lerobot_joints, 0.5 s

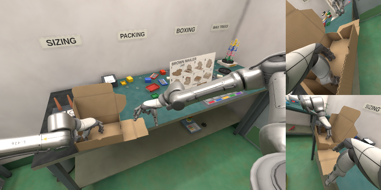R joints 73 79 -97 123 83 -17 18, 556 -226 919, -13 24 -96, 71 70 8, 104, tips 9 -10 133, 25 107 136, 7 113 135, -11 43 72. L joints 72 46 -97 103 47 -29 41, 634 41 838, 2 -1 -100, -56 83 -2, 65, tips 12 -8 133, 26 -89 136, 7 -89 135, -11 -44 68. Torso joints 734. Base. Head -23 37. Camera 132 -35 1447, 74 -31 -60, -39 -92 0
{"right_j1.pos": 73.4, "right_j2.pos": 78.8, "right_j3.pos": -97.0, "right_j4.pos": 122.6, "right_j5.pos": 82.8, "right_j6.pos": -17.5, "right_j7.pos": 17.9, "right_grip.pos": 100, "right_thumb_x.pos": 8.7, "right_thumb_y.pos": -10.3, "right_thumb_z.pos": 133.0, "right_index_x.pos": 25.0, "right_index_y.pos": 107.4, "right_index_z.pos": 136.3, "right_middle_x.pos": 6.9, "right_middle_y.pos": 112.8, "right_middle_z.pos": 135.5, "right_ring_x.pos": -10.7, "right_ring_y.pos": 43.5, "right_ring_z.pos": 72.2, "left_j1.pos": 72.5, "left_j2.pos": 45.6, "left_j3.pos": -97.4, "left_j4.pos": 103.2, "left_j5.pos": 47.2, "left_j6.pos": -28.7, "left_j7.pos": 41.1, "left_grip.pos": 63, "left_thumb_x.pos": 11.7, "left_thumb_y.pos": -8.1, "left_thumb_z.pos": 133.4, "left_index_x.pos": 25.5, "left_index_y.pos": -89.1, "left_index_z.pos": 135.7, "left_middle_x.pos": 6.8, "left_middle_y.pos": -89.4, "left_middle_z.pos": 135.0, "left_ring_x.pos": -10.7, "left_ring_y.pos": -44.2, "left_ring_z.pos": 68.5, "t1.pos": 733.6, "forward.pos": 0.0, "left.pos": 0.0, "turn_left.pos": 0.0, "pan.pos": -22.7, "tilt.pos": 36.9}

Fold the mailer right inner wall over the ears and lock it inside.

{"right_j1.pos": 61.5, "right_j2.pos": 81.2, "right_j3.pos": -91.8, "right_j4.pos": 126.4, "right_j5.pos": 52.1, "right_j6.pos": -15.4, "right_j7.pos": 21.2, "right_grip.pos": 70, "right_thumb_x.pos": 12.0, "right_thumb_y.pos": 8.3, "right_thumb_z.pos": 134.2, "right_index_x.pos": 25.8, "right_index_y.pos": 95.3, "right_index_z.pos": 135.6, "right_middle_x.pos": 6.9, "right_middle_y.pos": 93.6, "right_middle_z.pos": 135.5, "right_ring_x.pos": -10.5, "right_ring_y.pos": 43.5, "right_ring_z.pos": 72.5, "left_j1.pos": 71.6, "left_j2.pos": 45.1, "left_j3.pos": -97.7, "left_j4.pos": 102.2, "left_j5.pos": 46.5, "left_j6.pos": -28.3, "left_j7.pos": 40.8, "left_grip.pos": 60, "left_thumb_x.pos": 11.7, "left_thumb_y.pos": -12.2, "left_thumb_z.pos": 133.7, "left_index_x.pos": 25.6, "left_index_y.pos": -89.2, "left_index_z.pos": 135.8, "left_middle_x.pos": 6.8, "left_middle_y.pos": -89.6, "left_middle_z.pos": 135.0, "left_ring_x.pos": -10.7, "left_ring_y.pos": -43.7, "left_ring_z.pos": 69.0, "t1.pos": 732.7, "forward.pos": 0.0, "left.pos": 0.0, "turn_left.pos": 0.0, "pan.pos": -22.7, "tilt.pos": 36.9}
